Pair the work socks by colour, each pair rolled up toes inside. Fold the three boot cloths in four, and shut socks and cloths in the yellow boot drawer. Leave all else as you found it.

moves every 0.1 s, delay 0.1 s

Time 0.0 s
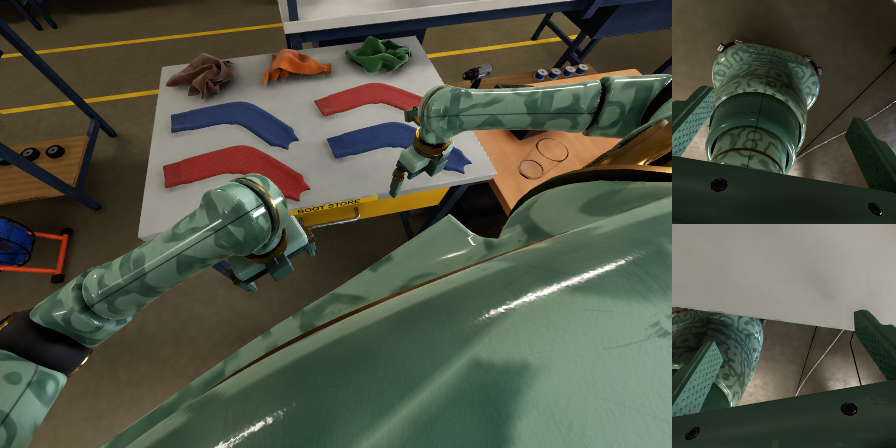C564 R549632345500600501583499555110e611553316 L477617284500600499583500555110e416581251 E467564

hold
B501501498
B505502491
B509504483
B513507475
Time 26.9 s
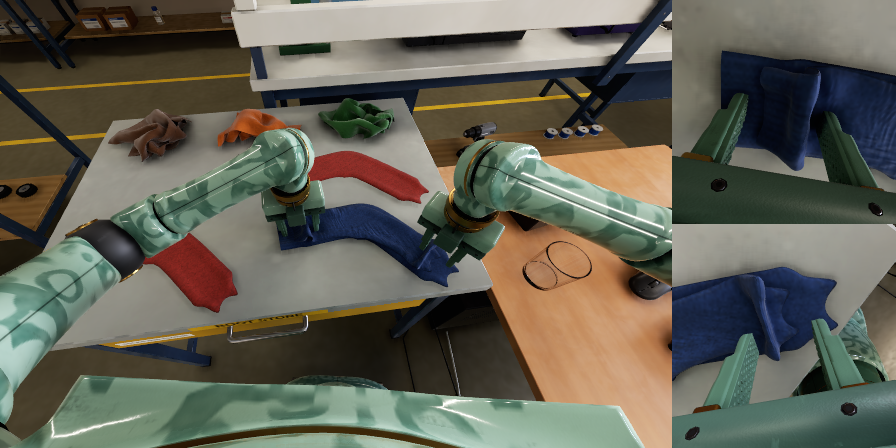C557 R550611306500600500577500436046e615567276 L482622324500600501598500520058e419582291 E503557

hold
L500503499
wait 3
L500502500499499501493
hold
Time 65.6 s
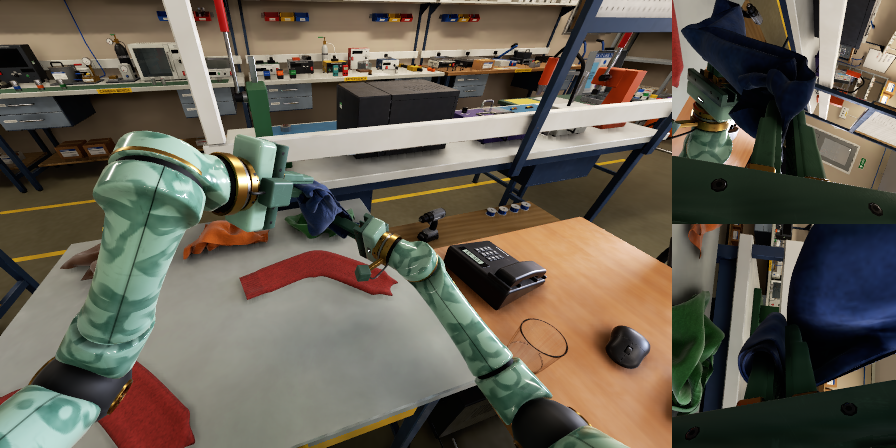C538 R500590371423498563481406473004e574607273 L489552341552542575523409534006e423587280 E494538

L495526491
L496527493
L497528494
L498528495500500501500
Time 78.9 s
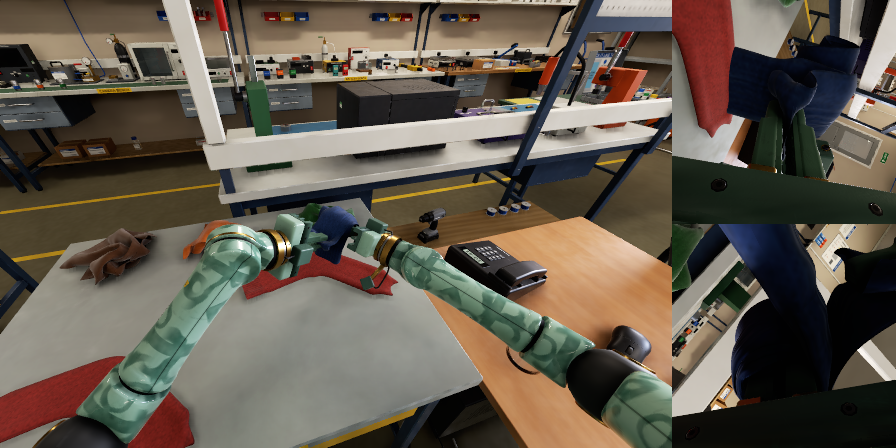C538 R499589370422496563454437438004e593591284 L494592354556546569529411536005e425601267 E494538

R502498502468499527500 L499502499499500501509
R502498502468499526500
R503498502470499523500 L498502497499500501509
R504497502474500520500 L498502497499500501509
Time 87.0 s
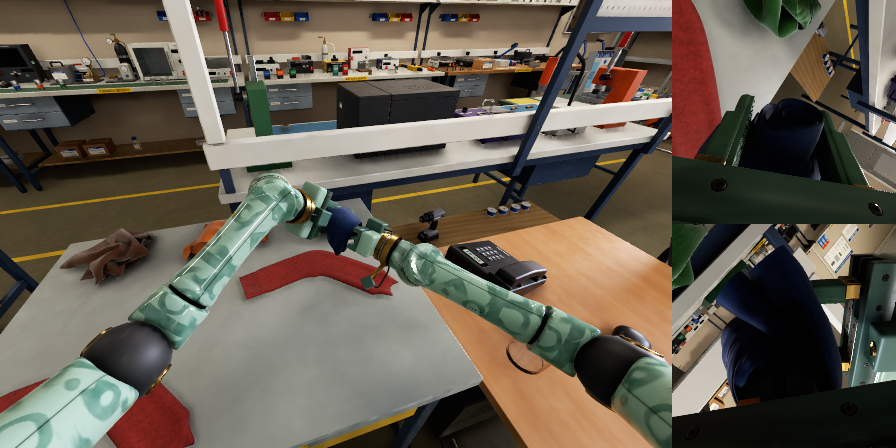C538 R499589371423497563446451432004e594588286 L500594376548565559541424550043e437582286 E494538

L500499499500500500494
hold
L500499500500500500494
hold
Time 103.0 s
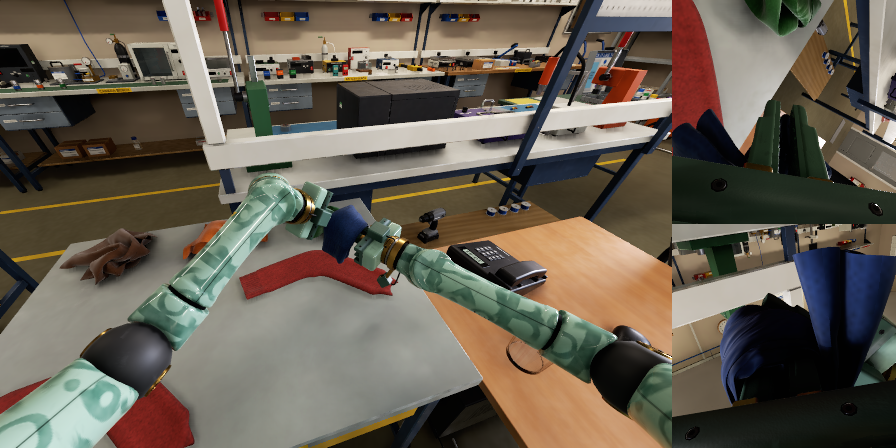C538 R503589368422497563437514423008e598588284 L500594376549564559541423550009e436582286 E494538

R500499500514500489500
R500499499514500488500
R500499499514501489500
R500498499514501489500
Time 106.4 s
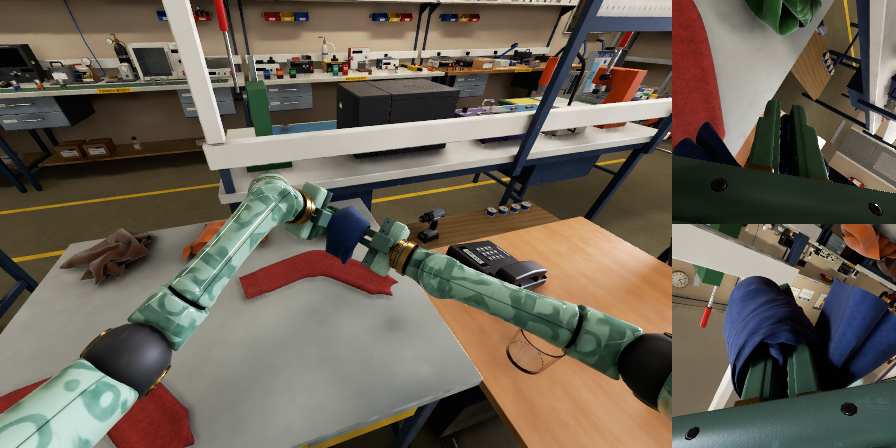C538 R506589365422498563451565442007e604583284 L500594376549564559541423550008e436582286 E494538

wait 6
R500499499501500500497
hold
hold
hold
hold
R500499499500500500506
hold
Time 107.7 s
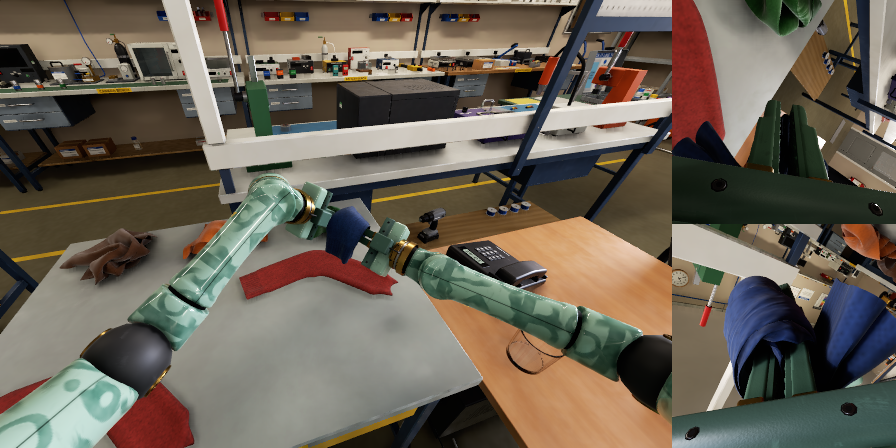C538 R506589365422497563451565442004e604583284 L500594376549564559541423550008e436582286 E494538

hold
hold
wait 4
L500499500500500500540
L500499500500500500540
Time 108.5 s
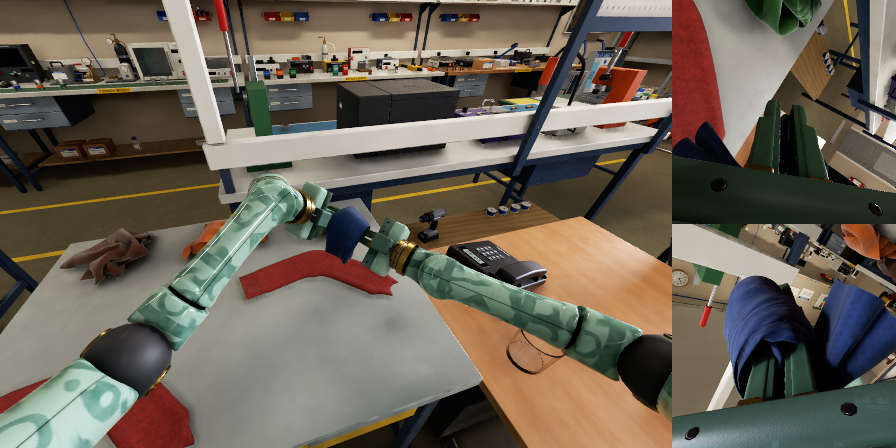C538 R506589365422497563451565442004e604583284 L500594376549564559541424550025e436582286 E494538

L500499499500500500540
L500499499500500500540
L500499499500500500540
L500499500500500500520
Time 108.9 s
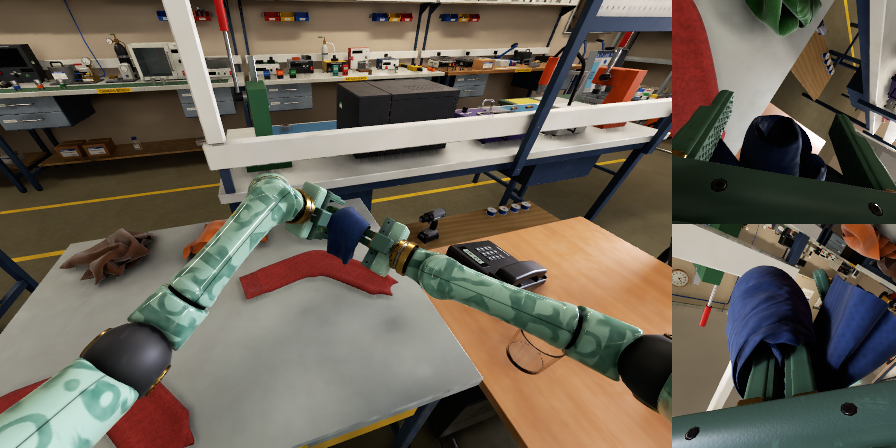C538 R506589365422497563451565442004e604583284 L500594376549564559541424550089e436582286 E494538

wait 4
L500500499
hold
hold
hold
L498500502
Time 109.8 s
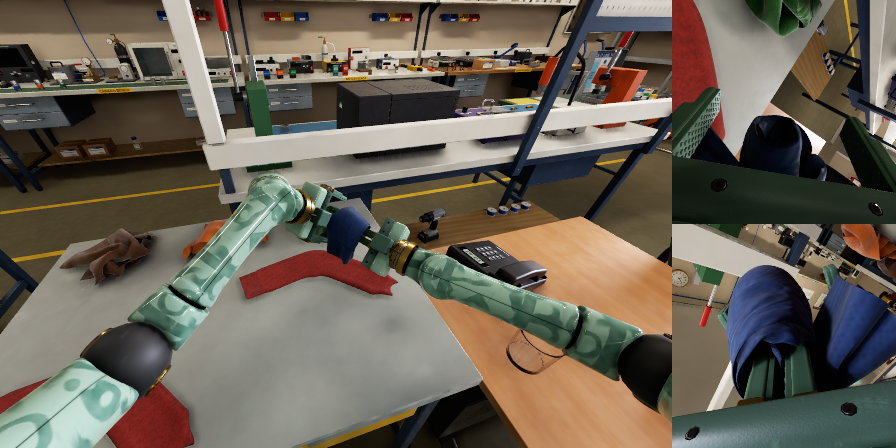C538 R506589365422497563451565442004e604583284 L500594376549564559541424550100e436582286 E494538

L496500504501499500500
R500500500
hold
hold
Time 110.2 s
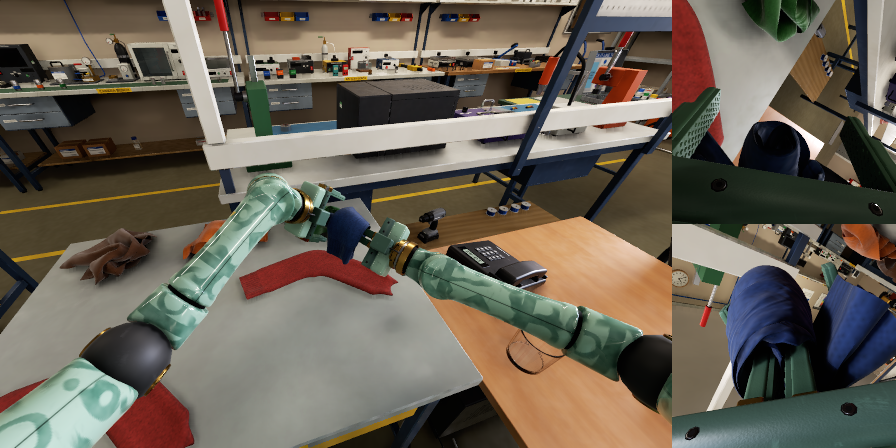C538 R506590365422497563451565442004e604583284 L499595377548564560540423550100e436582286 E494538

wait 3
R500499499490500508500e498506496 L497497498
R500499499480500516500 L493493495
R500499499477499519500 L490490492
R500499500477499519500 L490488490
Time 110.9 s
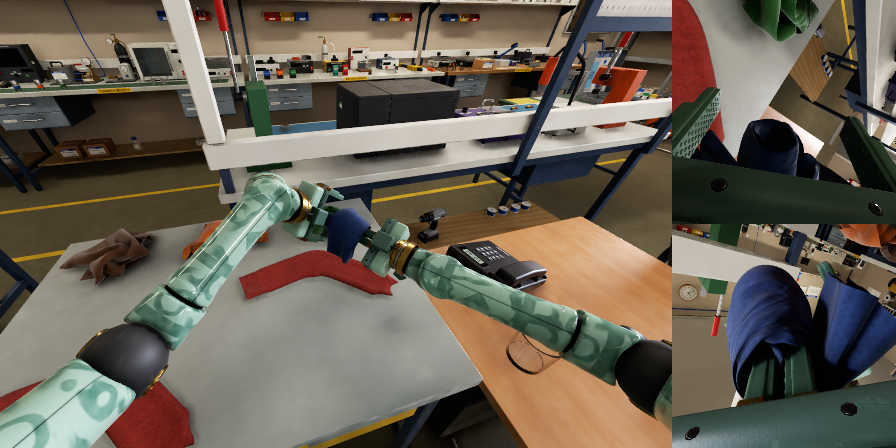C538 R506590365423498563444550434004e603585283 L498593376548564560540423550100e435582286 E494538

R500500500477500519500 L491487489
R500499499477500519500 L492486487
R500500499478499519500 L496488485
R500500499478499519500 L499490484
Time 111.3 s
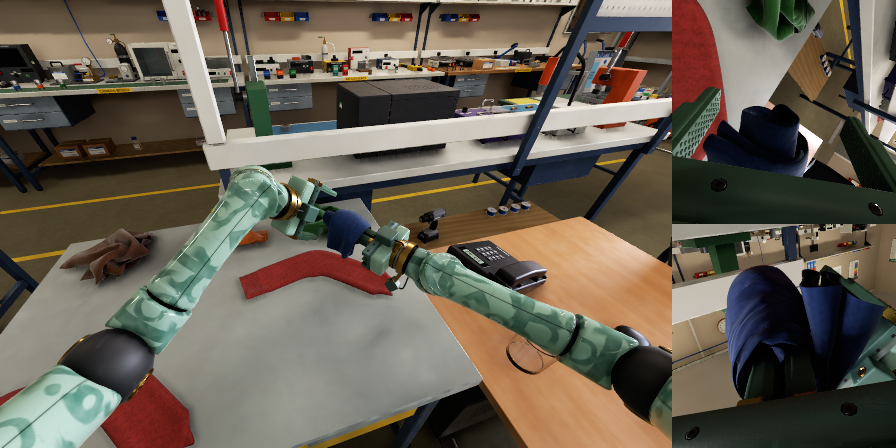C538 R506589365423498563437507423004e603587282 L494588372548564560540423550100e430583284 E494538

R500500499477499519500 L505493483499501500500
R500499500479500517500 L509495484
R500499500487500510500 L513498488
L515501494
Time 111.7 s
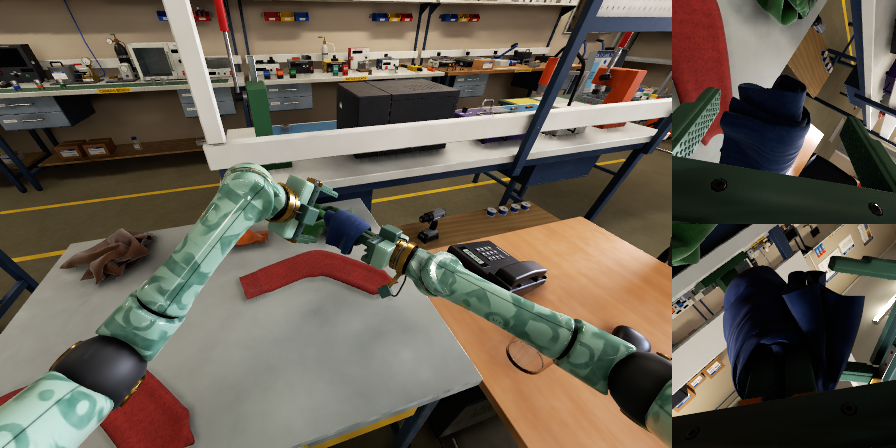C538 R506590365423497563443461428004e602588281 L496585364549564559540423550100e429585283 E494538

L516505501
L514509506
L511512508
R500499499500500501500 L509513510
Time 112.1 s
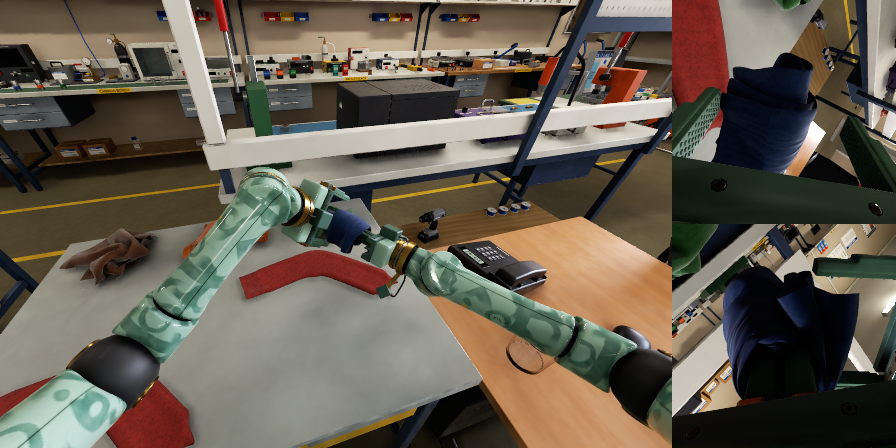C538 R506590365422498563443459429004e602588281 L502588365549564559541424550100e434585284 E494538

L508513511
L506512512
L504509510
R500500500 L503505506
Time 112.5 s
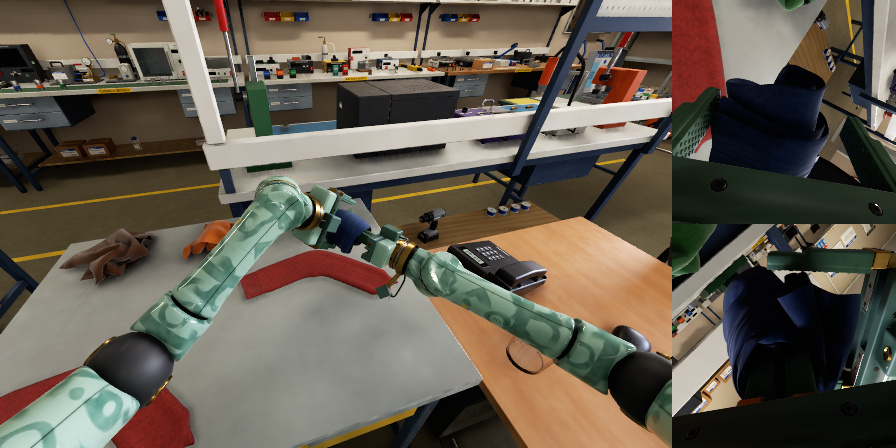C538 R506589365422497563443459429004e602588281 L505594370549565559541424550100e438584285 E494538

L501502502
hold
hold
hold
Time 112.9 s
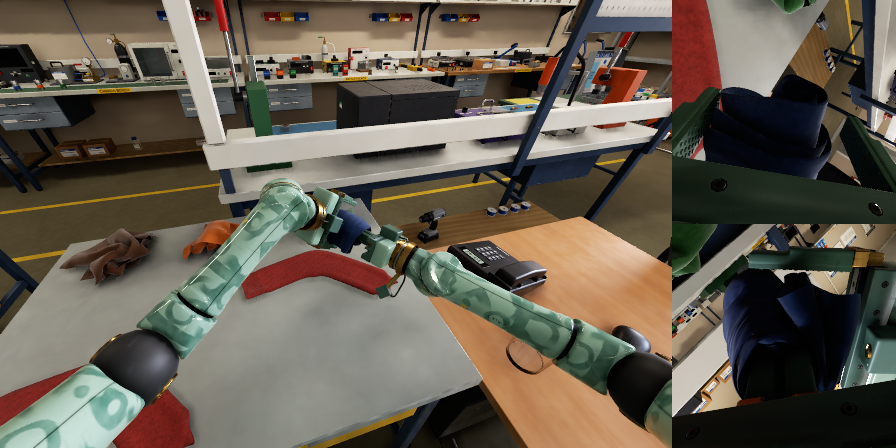C538 R506590365422497563443459429004e601589281 L506595372549564559541423550100e439584285 E494538

L500499500500500500494
hold
R500499499 L500499500501500500494
hold
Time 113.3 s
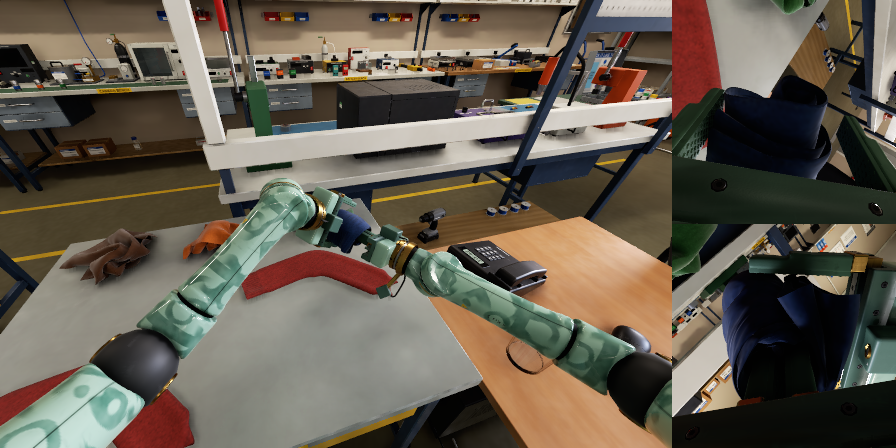C538 R506590365422497563443459429004e601589281 L506595372549564559541423550090e439584285 E494538

L500500499500500500494
hold
L500499499500500500494
hold
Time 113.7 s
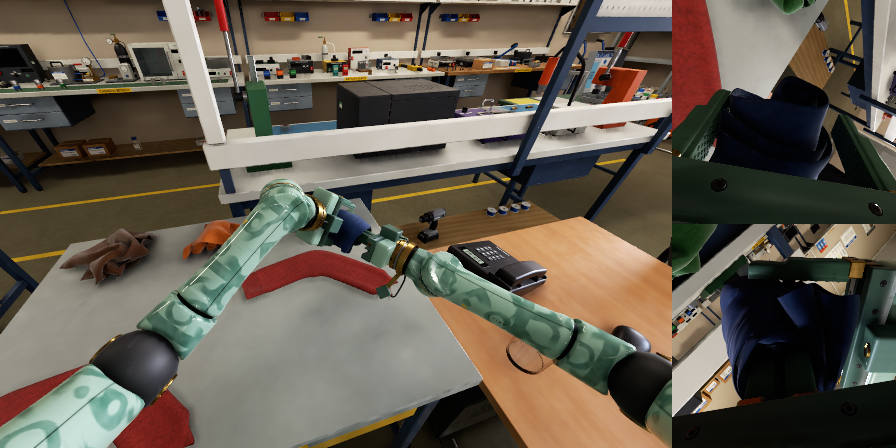C538 R506590365422497563443459429004e602589281 L506595372549564559541423550079e439584285 E494538

L499500500500500500494
L500500500
L500499499500500500494
hold
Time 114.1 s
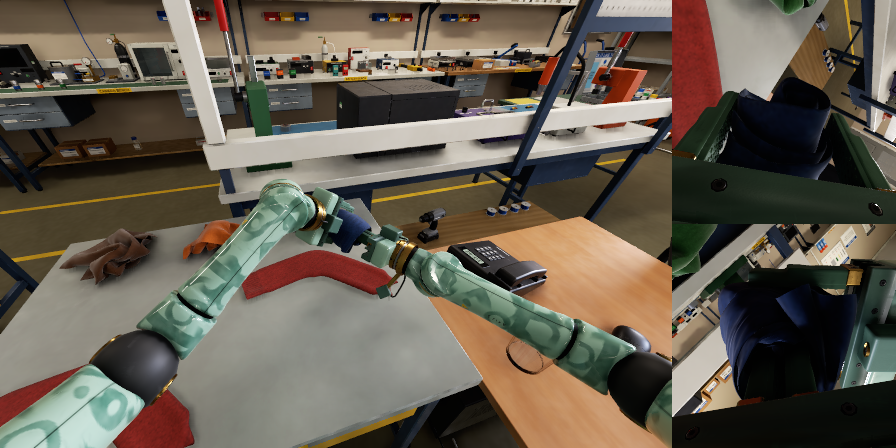C538 R506590365422497563443459429004e602589281 L506595372549564559541423550066e439584285 E494538

L500499499500500500494
hold
L500500500500500500494
hold
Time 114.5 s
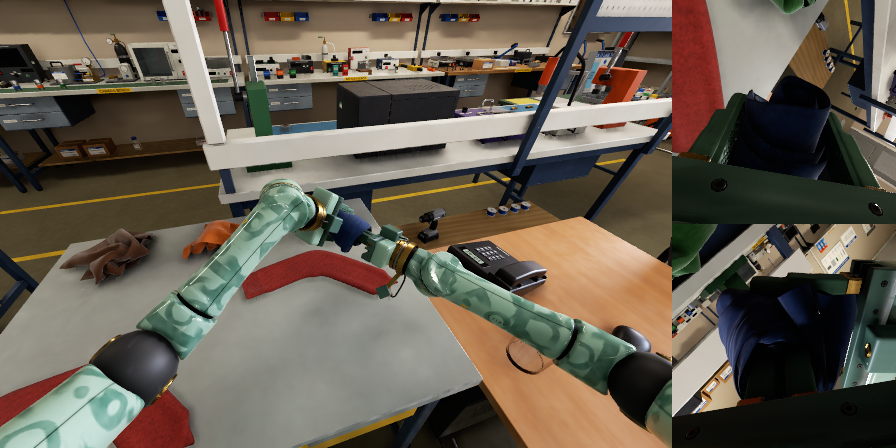C538 R506590365422497563443459429004e602589281 L506595372549564559541423550055e438584285 E494538

L500499499500500500494
hold
L500499499500500500494
hold
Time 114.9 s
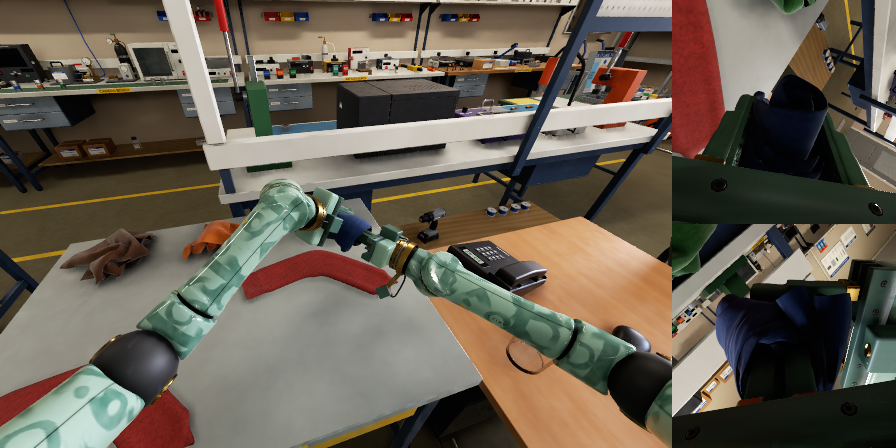C538 R506589365422497563443459429004e602589281 L506595372549564559541423550043e439584285 E494538

L500499500500500500494
hold
L500500499500500500494
hold
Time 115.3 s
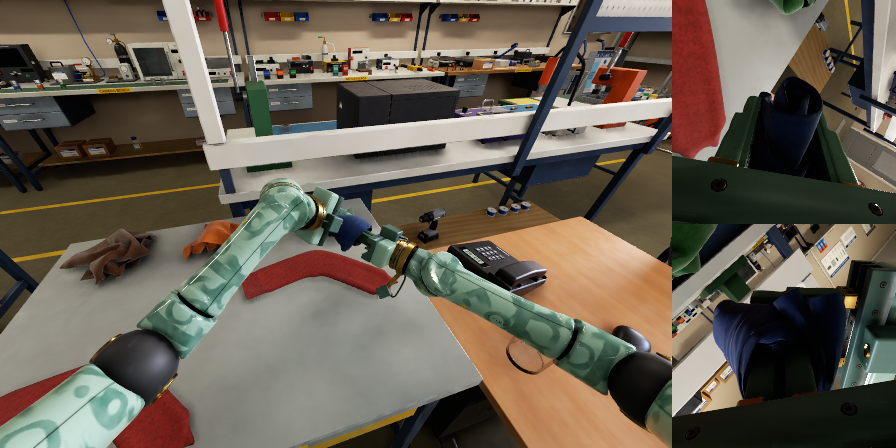C538 R506590365422497563443459429004e602589281 L506595372549564559541423550033e439584285 E494538

L500500499500500500494
hold
L500499499500500501494
hold
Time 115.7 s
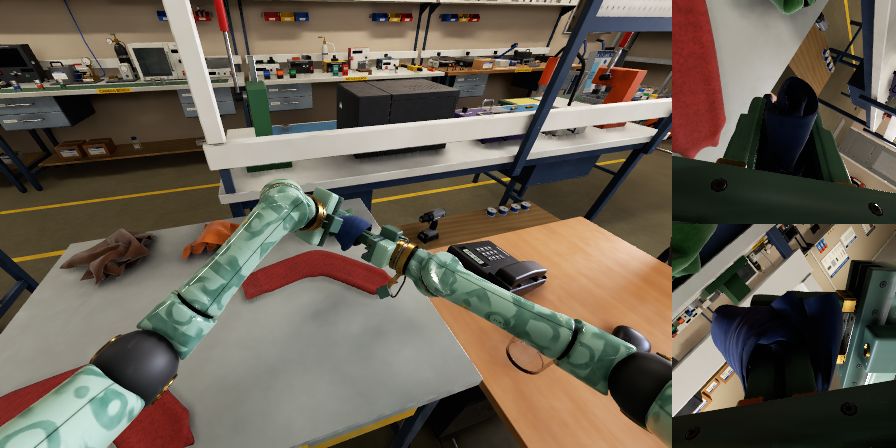C538 R506590365422497563444459429004e602588281 L506595372548564559541423550029e439584285 E494538

hold
L500500499
L500500499500500500494
R500499500501500499510
R501499499505500496505
R501499499509501493500 L500500499500500500504
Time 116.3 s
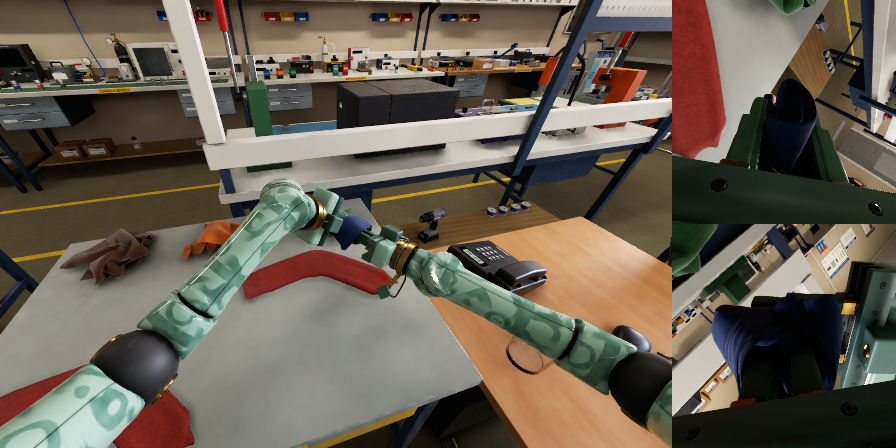C538 R507590365422497563443462427009e602588280 L506595372548564559541423550027e439584285 E494538

R501499499511501491497
R501498498511500491500 L499500499500500500504
R501498498511500492504
R502499498511500492500 L500500500500500500504
